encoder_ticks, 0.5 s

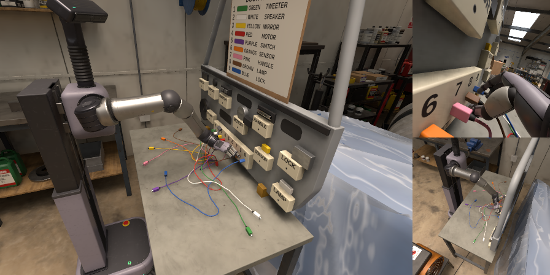R joints 103 9 23 74 58 77 -2, 648 -247 110, 64 -34 -69, 0 -90 44, 16, tips 11 20 104, 13 60 106, 5 37 62, -9 34 55. Torso joints 808. Base. Camera 177 -981 673, 34 81 -48, 93 -37 3
3223,2149,2308,2888,2713,2921,2021,16,11,20,104,13,60,106,5,37,62,-9,34,55,808,0,0,2048

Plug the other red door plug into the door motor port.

3222,2148,2308,2885,2714,2922,2020,7,13,25,105,13,53,106,5,37,62,-9,34,55,808,0,0,2048
